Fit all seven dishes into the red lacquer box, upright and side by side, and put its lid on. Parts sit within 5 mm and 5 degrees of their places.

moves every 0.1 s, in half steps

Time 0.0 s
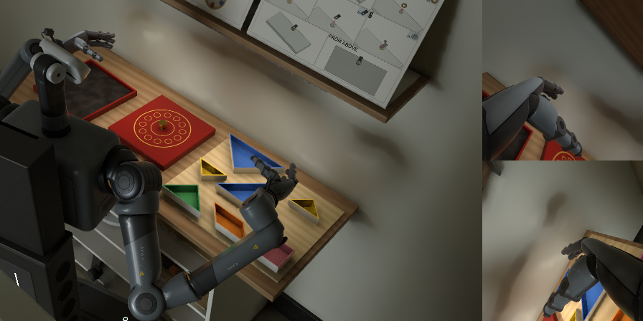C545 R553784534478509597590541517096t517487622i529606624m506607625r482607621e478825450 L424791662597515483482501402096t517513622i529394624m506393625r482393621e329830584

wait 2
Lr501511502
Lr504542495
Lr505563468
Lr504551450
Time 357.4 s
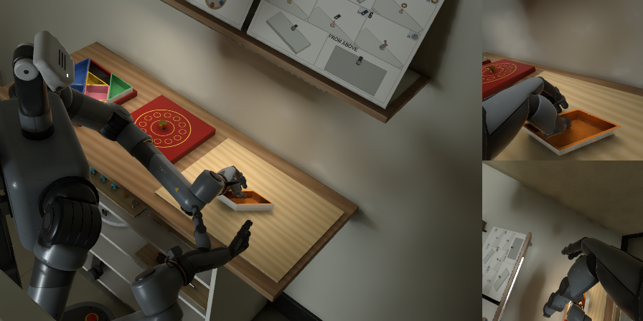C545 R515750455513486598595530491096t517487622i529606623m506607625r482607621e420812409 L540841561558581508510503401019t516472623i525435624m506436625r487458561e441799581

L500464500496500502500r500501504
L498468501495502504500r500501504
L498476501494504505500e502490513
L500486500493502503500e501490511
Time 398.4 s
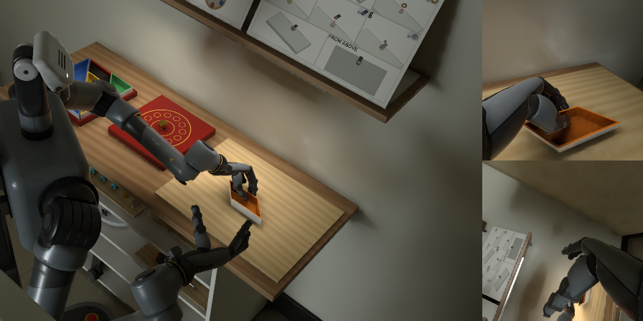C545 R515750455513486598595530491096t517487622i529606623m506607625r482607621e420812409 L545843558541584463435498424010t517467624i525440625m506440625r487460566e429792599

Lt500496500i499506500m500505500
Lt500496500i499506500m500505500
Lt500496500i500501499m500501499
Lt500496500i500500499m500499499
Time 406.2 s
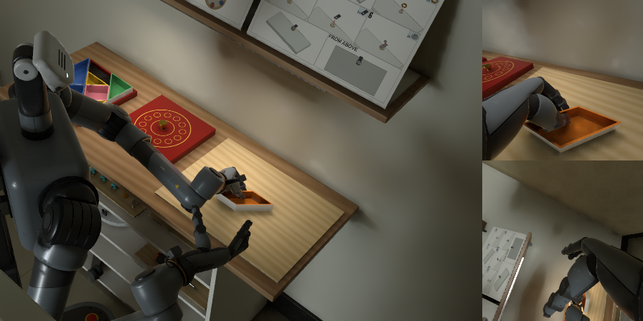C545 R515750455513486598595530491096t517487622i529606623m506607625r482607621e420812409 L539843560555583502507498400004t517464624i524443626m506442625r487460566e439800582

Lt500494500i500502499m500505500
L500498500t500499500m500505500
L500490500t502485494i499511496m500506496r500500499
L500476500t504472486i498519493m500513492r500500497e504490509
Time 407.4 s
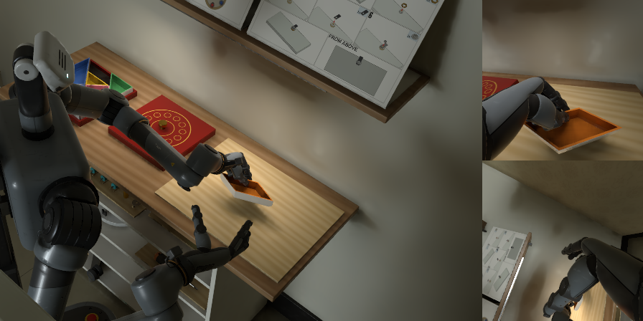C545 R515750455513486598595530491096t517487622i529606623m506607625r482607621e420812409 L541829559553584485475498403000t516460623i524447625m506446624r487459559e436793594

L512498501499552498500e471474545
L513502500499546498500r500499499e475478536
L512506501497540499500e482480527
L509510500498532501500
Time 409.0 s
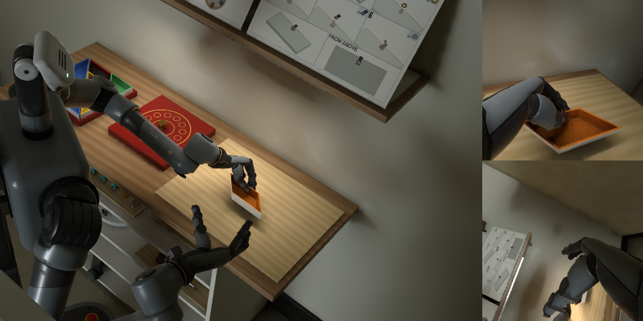C545 R515750455513487598595530491096t517487622i529606623m506607625r482607621e420812409 L545837559544580460436497423000t516460623i524447625m506446624r487458557e427791601

L499534503495496494500e489520492
L498530501496498495500e495514494
L498522501
L500514500
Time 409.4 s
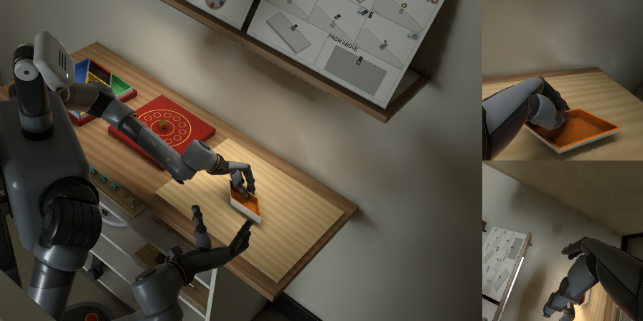C545 R515750455513487598595530491096t517487622i529606623m506607625r482607621e420812409 L545843559547578458437497423000t516460623i524447625m506446624r487458557e426794600

L500508500
hold
hold
L498500501t507470485i499517492m500513493
L497494499t502489496i500506498m500505498
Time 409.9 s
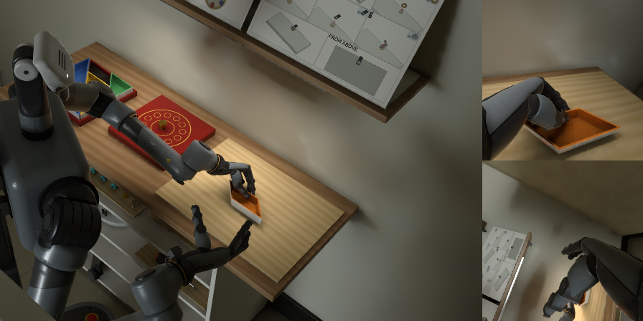C545 R515750455513486598595530491096t517487622i529606623m506607625r482607621e420812409 L545843559547578458437497423000t516460623i524447625m506446624r486458557e426794600

Lt500501500i500499500m500499500
L500494500t500501500m500499500
Lt500501500i500498500m500498500
Lt500501500i500498500m500498500
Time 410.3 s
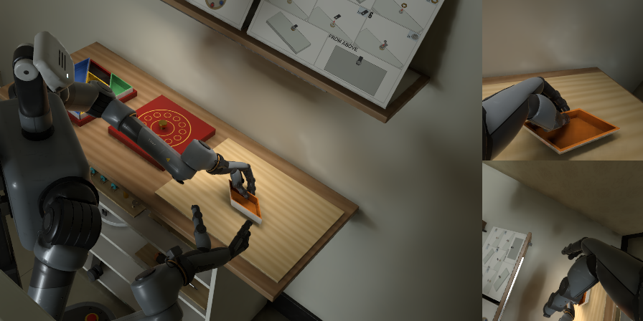C545 R515750455513486598595530491096t517487622i529606623m506607625r482607621e420812409 L545842559547578458437497423002t516463624i524445625m506444624r487458557e426794600

Lt500504500i501493500m500494500r500500501
Lt501508500i501489499m500491500r500501505
L500486500i501492499m500493500r500501505
L500472500503500501500r500501505
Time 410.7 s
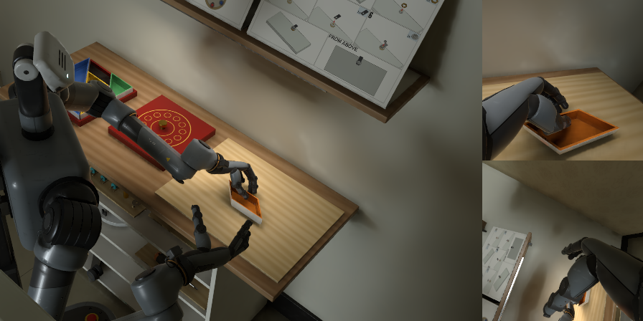C545 R515750455513487598595530491096t517487622i529606623m506607625r482607621e420812409 L545841559547578458437497423017t517470624i525436624m506436624r487459561e426794600

L500464500504502505500i500499500r500501505
L501466497505504506500r500501504
L501476497507504505500
L502486499507502505500r500500501e514480507
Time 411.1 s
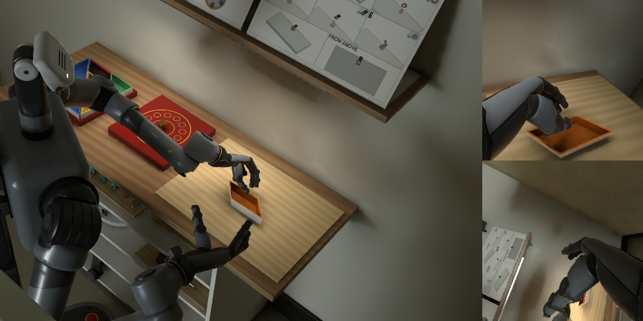C545 R515750455513486598595530491096t517487622i529606623m506607625r482607621e420812409 L545834559544581461435498424020t517471624i525435624m506435624r487460566e428790602

L500496500505502506500r500500501
L502502499
hold
hold
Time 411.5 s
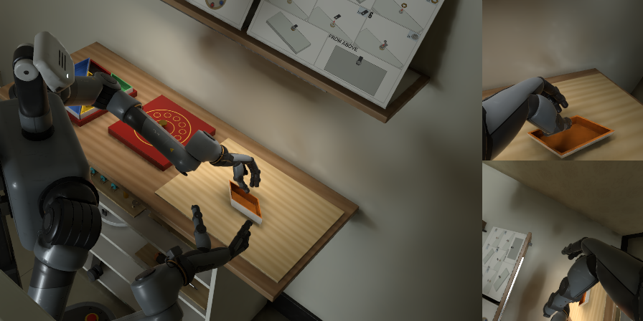C545 R515750455513486598595530491096t517487622i529606623m506607625r482607621e420812409 L545834559541583462435498424020t517471624i525435624m506435624r487460567e429788602

hold
L499504498
L499510498
L499520498
L499528498502498499500
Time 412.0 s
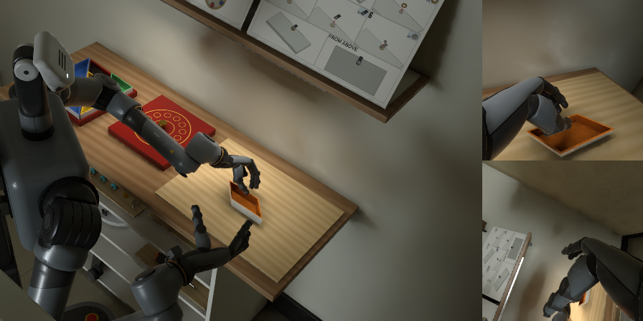C545 R515750455513486598595530491096t517487622i529606623m506607625r482607621e420812409 L545836558541583462435498424020t517471624i525435624m506435624r487460567e429789602

L499532498
L499530498500498500500
L499524498
L499516498
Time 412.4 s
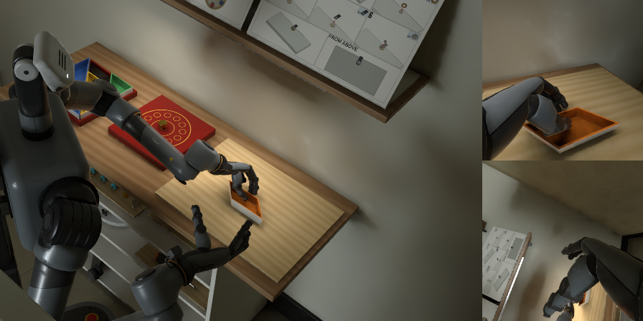C545 R515750455513487598595530491096t517487622i529606623m506607625r482607621e420812409 L545843558542583463436498423020t517471624i525435624m506435624r487460567e429792599

hold
hold
L498504501500498500500
hold
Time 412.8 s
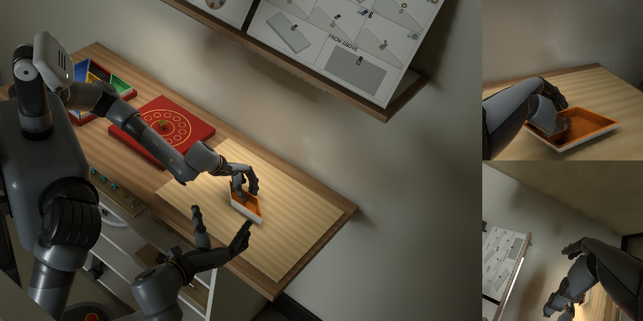C545 R515750455513486598595530491096t517487622i529606623m506607625r482607621e420812409 L545843558542583464436499423020t517471624i525435624m506435624r487460566e429793599

L497504499500500500500
Lt500497500i500502500m500502500
Lt500495500i500504500m500504500
L500504500t500495500m500504500
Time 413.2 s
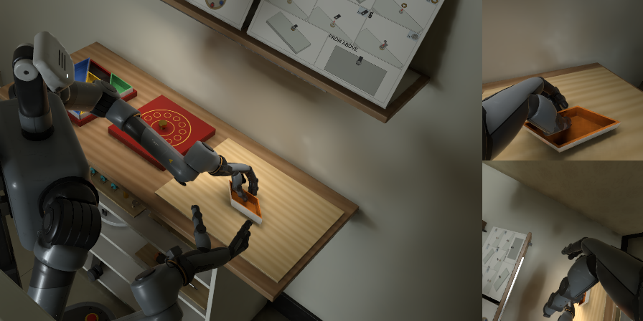C545 R515750455513486598595530491096t517487622i529606623m506607625r482607621e420812409 L545843558542583464436499423016t517469624i525436624m506437624r487460566e429793599

Lt500495500i500504500m500504500
Lt500496500i500504500m500504500
Lt500496500i500504500m500505500
Lt500495500i500504500m500505500
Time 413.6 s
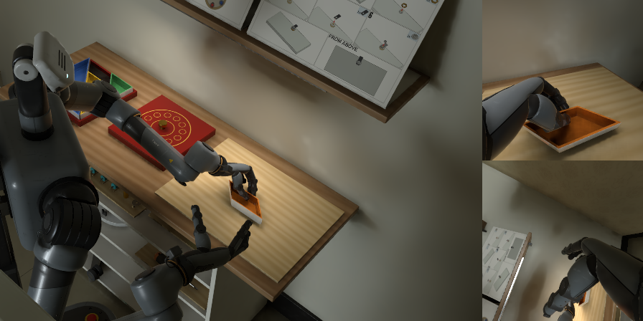C545 R515750455513486598595530491096t517487622i529606623m506607625r482607621e420812409 L545843558542583464436499423005t517464624i525441624m506442624r487460566e429793599

Lt500495500i500505500m500502500
Lt500495500i500501500m500499500
Lt502486494i500506497m500507496r500500499
Lt504472486i499514494m500515492r500500497
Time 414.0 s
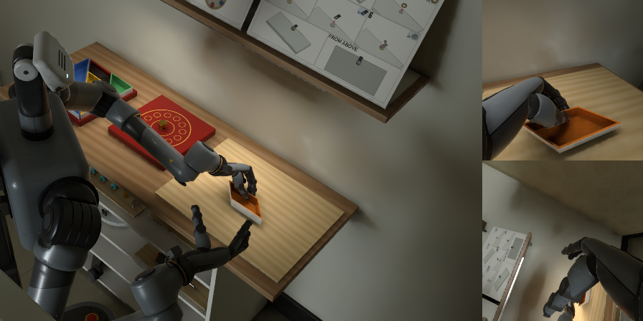C545 R515750455513486598595530491096t517487622i529606623m506607625r482607621e420812409 L545843558542583464436499423000t517459624i524443625m506443624r487460566e429793599

Lt506463477i498520490m500520488
Lm500519490r500500497
L498496501i498520491r500500497
L498488501t506465479
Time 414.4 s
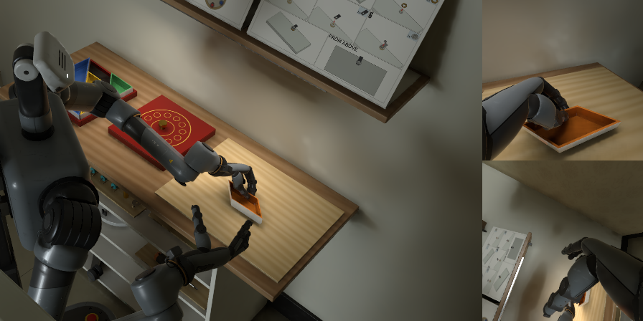C545 R515750455513486598595530491096t517487622i529606623m506607625r482607621e420812409 L544843558542583464436499423000t516458623i524444624m506445624r487460562e429793599

L500474500t506467481i498518491m500518490r500500497e504484509
L500460500t505473486i499515493m500515492
L498452501500496500500r500499497
L498452501500488500500t506469483i499517492m500516491
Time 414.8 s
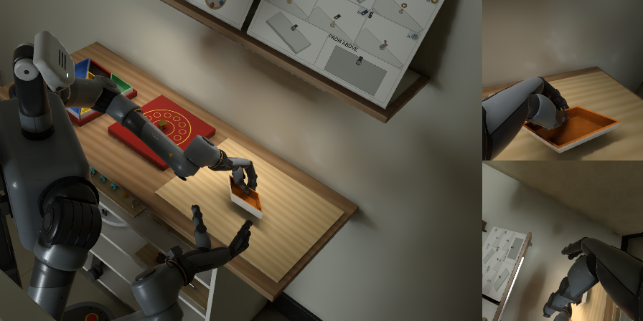C545 R515750455513486598595530491096t517487622i529606623m506607625r482607621e420812409 L544836558542583464437499422000t516458623i524445624m506445624r487459559e429790601

L496456500500480500500t506465480i498518491m500518490r500499498
L491468500498472501500t507464478i498519490m500519489r500499499
L489480501500462500500t507464479i498519491r500499499e519510480
L488490499500454500500r500499499e526514470
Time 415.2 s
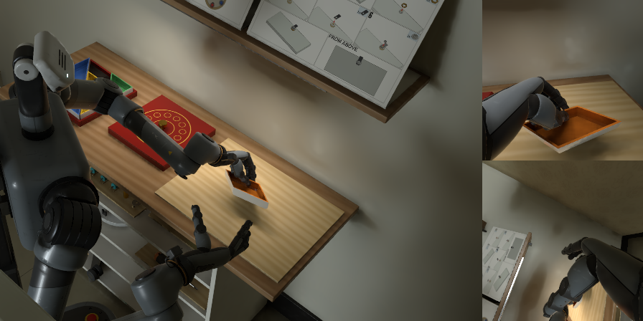C545 R515750455513486598595530491096t517487622i529606623m506607625r482607621e420812409 L543829559549583473454498411000t517458623i524445624m506445624r487458557e432791599

L487496500500450500500e529520459
L487500502500450500500e529522455
L489506501500454500500e529518455
L491508500500460500500
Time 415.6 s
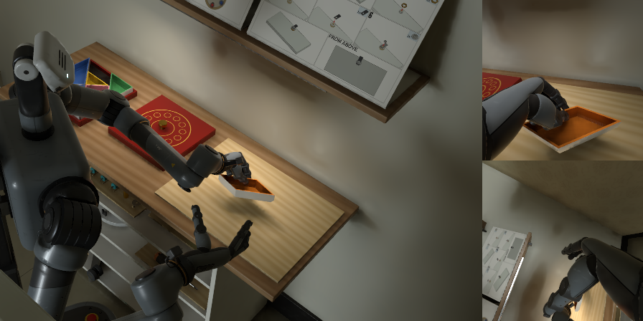C545 R515750455513486598595530491096t517487622i529606623m506607625r482607621e420812409 L540829560555583492489498401000t517458623i524444624m506445624r486457556e438795590

L493510499501468502500
L494512501501478502500
L496510502500488500500
L498508501
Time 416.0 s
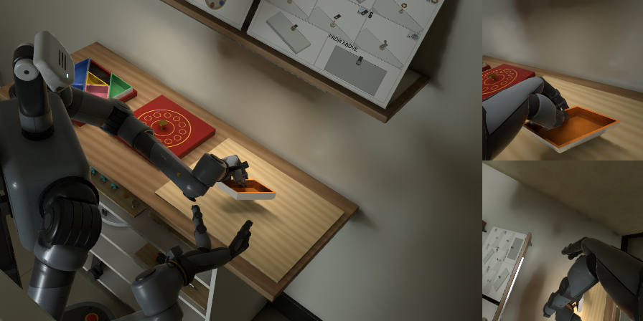C545 R515750455513486598595530491096t517487622i529606623m506607625r482607621e420812409 L539831560555584502507498400000t517458623i524444624m506445624r486457556e440797584

hold
hold
hold
L500506500
L500512500502500499500
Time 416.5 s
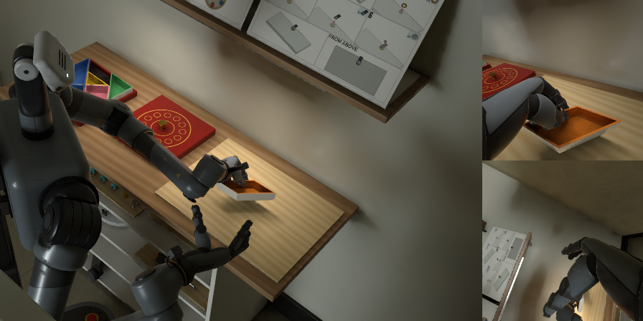C545 R515750455513486598595530491096t517487622i529606623m506607625r482607621e420812409 L539832560555584502507498400000t517458623i524444624m506445624r486457556e440797584

L499522498504500498500
L501528497505502497500
L501534497505502497500
L499534498505502497500
